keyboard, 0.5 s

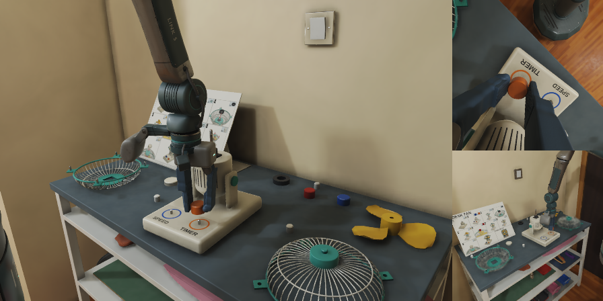R -94 375 709, 0 100 0, -96 0 28, 32. Base. Camera 464, -1 33 94, 100 4 0

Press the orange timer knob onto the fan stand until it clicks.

> a2 f26 w3 j1 x32
